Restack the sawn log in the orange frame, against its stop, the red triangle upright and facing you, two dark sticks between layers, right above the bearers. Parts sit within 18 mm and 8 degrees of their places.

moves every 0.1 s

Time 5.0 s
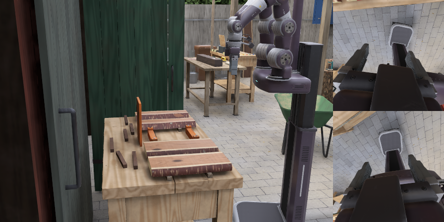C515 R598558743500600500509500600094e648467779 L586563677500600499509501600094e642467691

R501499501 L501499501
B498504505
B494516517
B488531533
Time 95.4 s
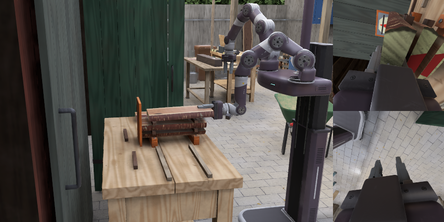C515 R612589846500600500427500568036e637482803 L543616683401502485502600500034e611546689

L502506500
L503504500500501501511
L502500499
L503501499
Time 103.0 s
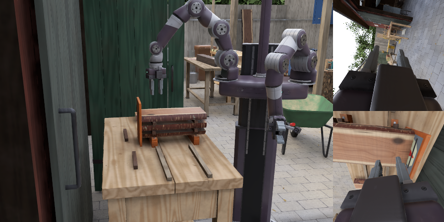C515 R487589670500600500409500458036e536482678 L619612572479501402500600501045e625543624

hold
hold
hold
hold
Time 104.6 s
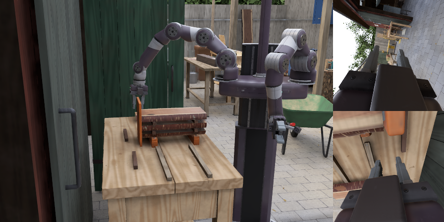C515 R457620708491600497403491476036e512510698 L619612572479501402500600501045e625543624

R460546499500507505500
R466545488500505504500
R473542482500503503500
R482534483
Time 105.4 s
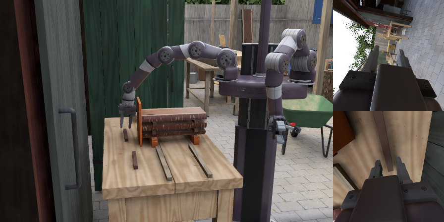C515 R442644701487599498402486483036e502541695 L619612572479501402500600501045e625543624

hold
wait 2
R501499499
R501498498
hold
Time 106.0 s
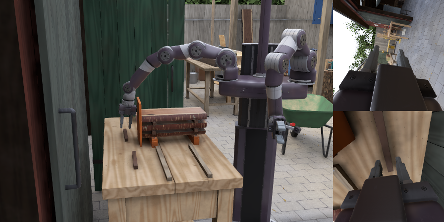C515 R442644701486599498402486483036e502541695 L619612572479501402500600501045e625543624

hold
hold
R502507502
R502514502
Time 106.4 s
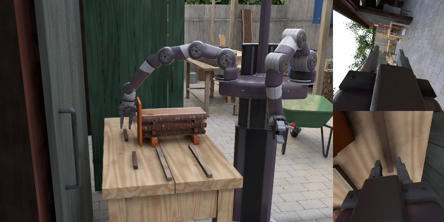C515 R442646701486599498402486483036e502542695 L619612572479501402500600501045e625543624

R501518502
R499516501
R500513500
R500507500500500500464
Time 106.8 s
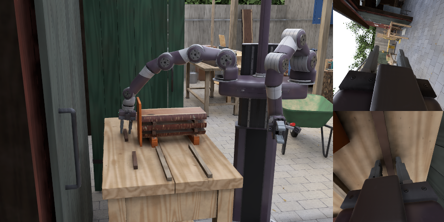C515 R441653701487599498402486483036e501549695 L619612572479501402500600501045e625543624

hold
hold
R501499500
hold
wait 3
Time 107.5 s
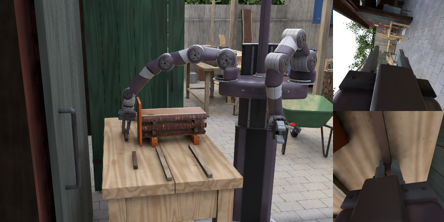C515 R441653701487599498402486483017e501550695 L619612572479501402500600501045e625543624

R502486508
R503472518
R505459533
R511454545500500499500
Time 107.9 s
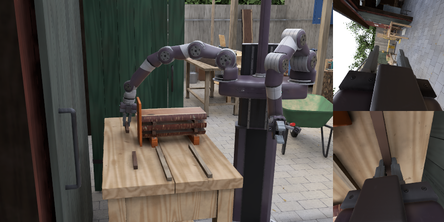C515 R442641710486599498403486483017e502541699 L619612572479501402500600501045e625543624

R517451549500500498500
R522449546500500497500
R530448535501500496500
R537447521501501495500
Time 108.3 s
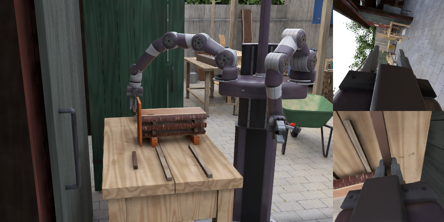C515 R452621727489599498402489483017e509523709 L619611572479501402500600500045e625543624

R543449502501501495500
R546453484501500495500
R545461466501500494500
R542468453500500494500
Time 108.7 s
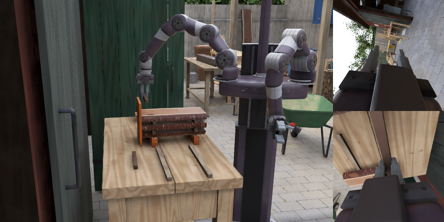C515 R470603719495600500401495483017e520500704 L619612572479501402500600501045e625543624

R536479442500500495500
R530488437500500496500
R523499436
R516508440
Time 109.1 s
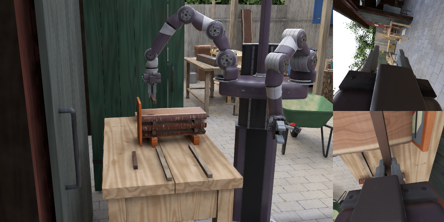C515 R481600693499600501401500484017e527490690 L619612572479501402500600501045e625543624

R510517454
R504520472
R502514487
hold
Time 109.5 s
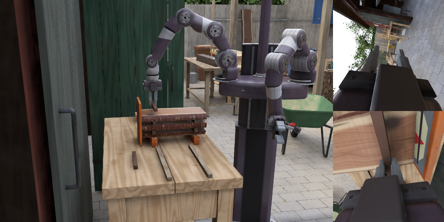C515 R482607682500600500401500483017e524493683 L619612572479501402500600501045e625543624

R502499500
hold
hold
R501499500
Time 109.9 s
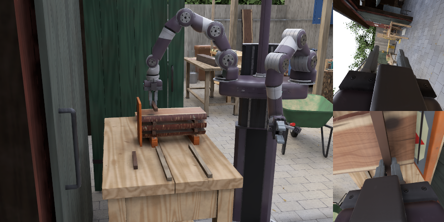C515 R482606682500600500401500483017e524493683 L619612572479501402500600501045e625543624

R498503501
R494510502501500500500
R493514503502500500500
R496513502
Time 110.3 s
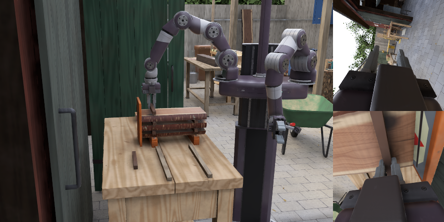C515 R479611683500600502401501483017e521497683 L619612572479501402500600501045e625543624

R499508501
R501504500
R502500500500500500519
R502499501
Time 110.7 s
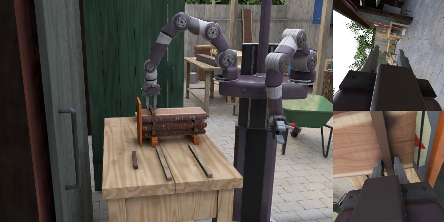C515 R479613683500600501401500484036e520498683 L619612572479501402500600501045e625543624

hold
hold
hold
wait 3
R502498501
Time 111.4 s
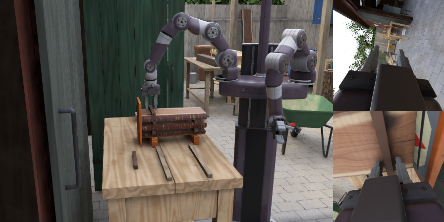C515 R479613683500600502401500483036e520498683 L619612572479501402500600501045e625543624

hold
hold
hold
R502485499
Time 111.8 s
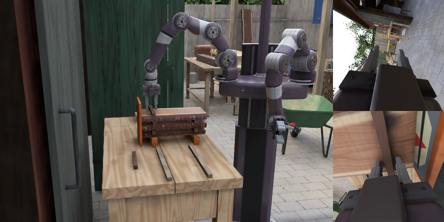C515 R479613683500600502401500483036e520498683 L619612572479501402500600501045e625543624

R502469496
R502456488
R503452478500500501500
R503459464
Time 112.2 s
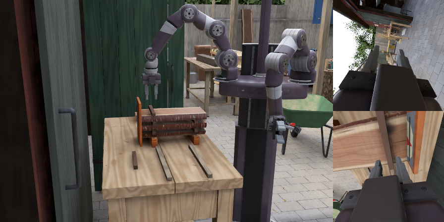C515 R480597678499600502401499483036e528489680 L619612572479501402500600501045e625543624

R502471453499500501500
R501488443499500501500
R499502436499500502500
R498515434499501503500
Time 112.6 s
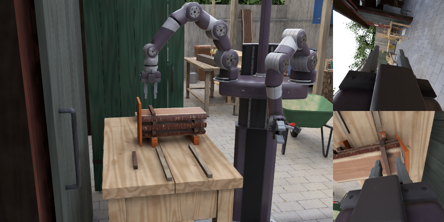C515 R480591656497600502401497483036e531487670 L619612572479501402500600501045e625543624

R496523436498501504500
R495530439497500504500
R493536443497500504500
R491541446498501504500
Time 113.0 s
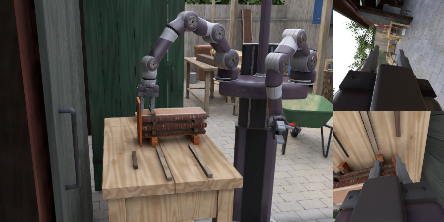C515 R476605627492600500402492485036e526498655 L619612572479501402500600501045e625543624

R490545449498501504500
R488549454498500504500
R486553459498500504500
R484554468
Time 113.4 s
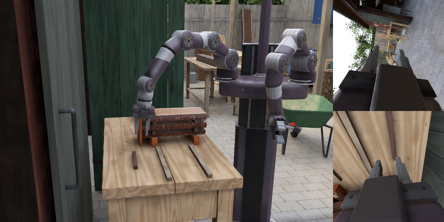C515 R470626609488599499402488486036e520519641 L619612572479501402500600501045e625543624

R485553477
R488545487
R491534494
R496518498
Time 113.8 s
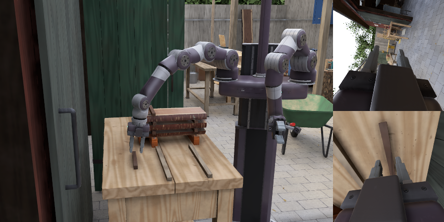C515 R465642604487599499402487486036e516540637 L619612572479501402500600501045e625543624

hold
hold
R501499501
R500501501
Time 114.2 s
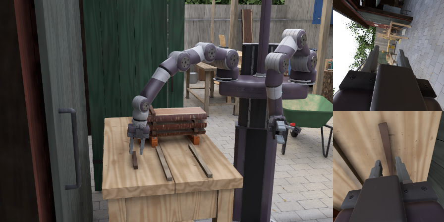C515 R465644604487599498402487486036e516542637 L619612572479501402500600501045e625543624

R499507502
R499513503499501501500
R499516502
R499516502
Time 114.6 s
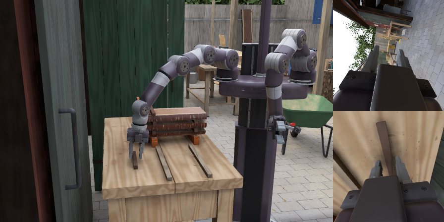C515 R464649604486599498402486487036e516547638 L619612572479501402500600501045e625543624

R499512501
R500507500500500500464
hold
R502499501
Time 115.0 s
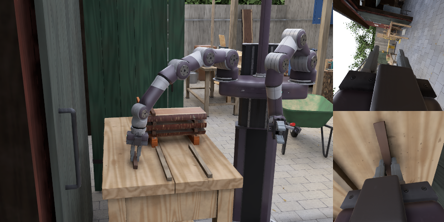C515 R463652604486599498402486487017e516552638 L619612572479501402500600501045e625543624

hold
hold
hold
R506484503
R512468506
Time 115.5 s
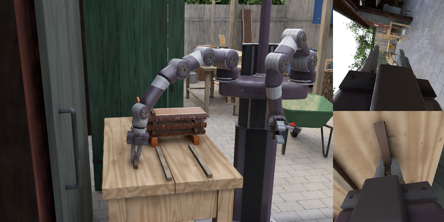C515 R464651605486599498402486487017e516549638 L619612572479501402500600501045e625543624

R521453512
R532447519
R540445525
R544449529501500498500
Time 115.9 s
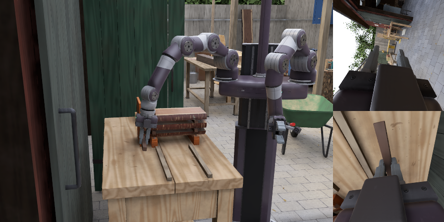C515 R476631611485599497402485487017e521521640 L619612572479501402500600501045e625543624

R546453533501500497500
R547458537501500496500
R548462541501499496500
R548466545502499496500
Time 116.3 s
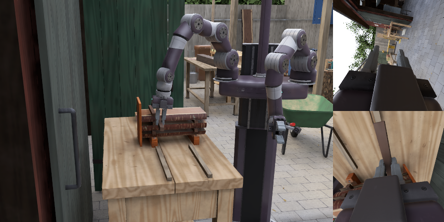C515 R494613625488599497402488486017e533498650 L619612572479501402500600501045e625543624

R548471548502499495500
R548475551502500495500
R546480553501500495500
R545484557501499495500
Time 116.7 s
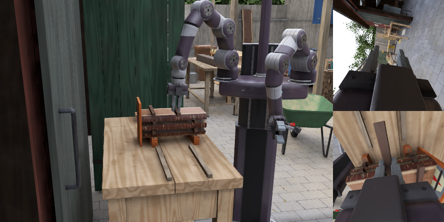C515 R511604642493600498401493485017e545484663 L619612572479501402500600501045e625543624

R541489559501499495500
R540493561502500496500
R536500559502500497500e511491528
R531506555e502497525
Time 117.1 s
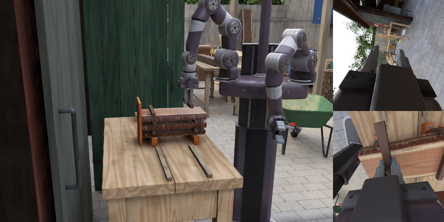C515 R528600666499600498401498484017e554478677 L619612572479501402500600501045e625543624

R522513542
R514517527
R507512514
R503504505
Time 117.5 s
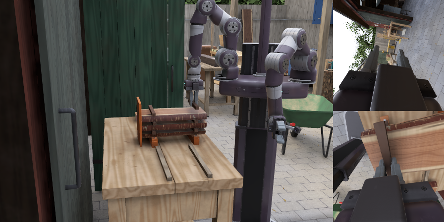C515 R536606682500600500401500484017e550480682 L619612572479501402500600501045e625543624

hold
hold
R501507500
R500516500500499500500
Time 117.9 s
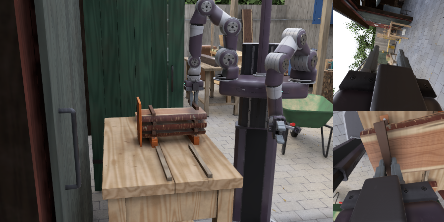C515 R536608682500600500401500484017e548481682 L619612572479501402500600501045e625543624

R499517501
R500513501
R501507501
R501503500500500501519
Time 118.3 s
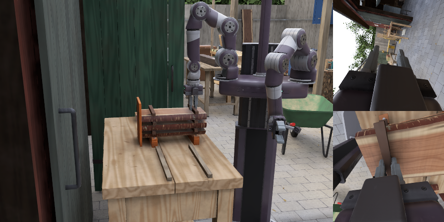C515 R535613682500600500402500483017e543486682 L619612572479501402500600501045e625543624

hold
R501502500
hold
hold
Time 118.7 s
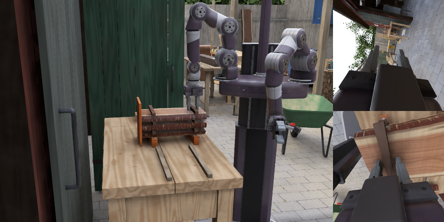C515 R535614682499600500402499483036e542487682 L619612572479501402500600501045e625543624

hold
hold
hold
hold
hold
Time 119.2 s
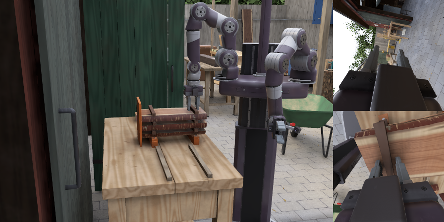C515 R535614682499600500402499483036e542487682 L619612572479501402500600501045e625543624

R500486493500496502500
R497473483500490505500
R492466466498480510500
R486465450496473515540
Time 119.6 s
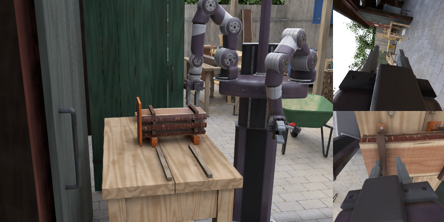C515 R533605675492600498405492469036e552479679 L619612572479501402500600501045e625543624

R482468437493471520540
R480473429489474523540
R479477425484477526511e513500487
R479479426479481528500e501507483
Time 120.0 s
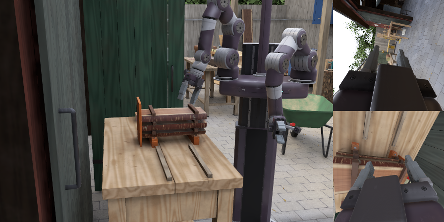C515 R523592644461588474435454440080e564475674 L619612572479501402500600501045e625543624

R479482428475485528500e485516472
R479485432472489527500
R480487435470491525500
R481489436469492524500
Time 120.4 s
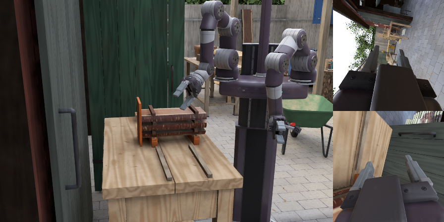C515 R513587616440552439469415458080e556486660 L619612572479501402500600501045e625543624

R483491437470493522500
R487492441471493520500
R494490451476493516500
R501489464483494511500
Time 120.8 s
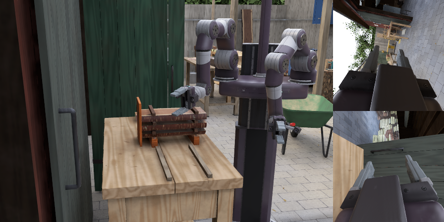C515 R508584593438512422495401490080e548507645 L619612572479501402500600501045e625543624

R503491481490496506500
hold
hold
hold
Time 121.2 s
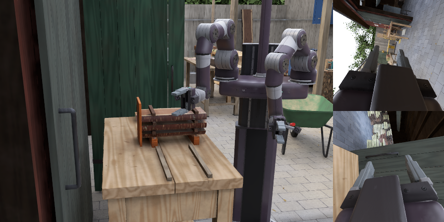C515 R508582591440505420498400495080e548511643 L619612572479501402500600501045e625543624

hold
hold
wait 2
R501499501
hold
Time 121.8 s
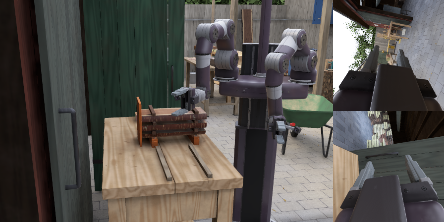C515 R508583590440505420498400495080e548511643 L619612572479501402500600501045e625543624

hold
hold
B499500498
B497501492
R501498501 B494501484
